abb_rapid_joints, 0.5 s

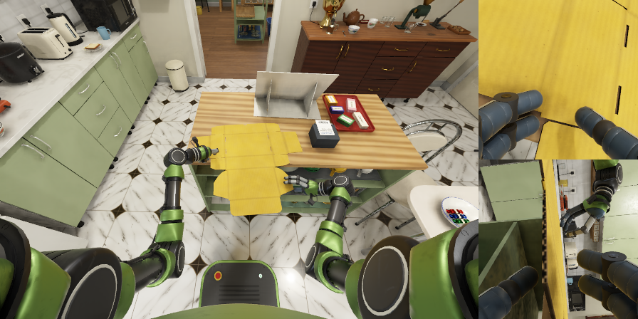R joints 31 7 81 48 -102 -103, 497 -222 4, 23 97 0, 0 0 100, 31, tips 0 -25 146, 12 24 147, -12 24 147. L joints 4 8 100 55 -68 91, 644 148 29, 55 -17 -82, 22 -91 34, 27, tips 0 22 146, 12 -21 147, -12 -22 147. Torso joints 590. Base. Head 0 54. Camera 106 0 745, 58 0 -81, 0 -100 0
T_ROB_R: MoveAbsJ [31.0,7.0,81.3,48.1,-102.1,-103.0], vmax, fine, tool0;
T_ROB_R: g_MoveTo 31.3;
T_ROB_R: Set_thumb [0.0,-24.9,145.5];
T_ROB_R: Set_index [11.5,23.5,146.8];
T_ROB_R: Set_middle [-11.5,23.5,146.8];
T_ROB_L: MoveAbsJ [4.1,7.5,99.5,54.5,-68.4,91.1], vmax, fine, tool0;
T_ROB_L: g_MoveTo 27.0;
T_ROB_L: Set_thumb [0.0,22.4,145.5];
T_ROB_L: Set_index [11.5,-21.1,146.9];
T_ROB_L: Set_middle [-11.5,-22.3,147.1];
Set_torso [589.6];
Set_base [0.0,0.0,0.0];
Set_head [0.1,54.4];

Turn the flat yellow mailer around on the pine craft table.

T_ROB_R: MoveAbsJ [30.9,6.9,81.5,48.2,-102.0,-102.8], vmax, fine, tool0;
T_ROB_R: g_MoveTo 19.6;
T_ROB_R: Set_thumb [0.0,-18.0,145.5];
T_ROB_R: Set_index [11.5,16.3,146.8];
T_ROB_R: Set_middle [-11.5,16.3,146.8];
T_ROB_L: MoveAbsJ [4.1,7.5,99.5,54.6,-68.3,91.1], vmax, fine, tool0;
T_ROB_L: g_MoveTo 27.5;
T_ROB_L: Set_thumb [0.0,23.0,146.0];
T_ROB_L: Set_index [11.5,-21.4,147.0];
T_ROB_L: Set_middle [-11.5,-21.4,147.1];
Set_base [0.0,-0.1,0.0];
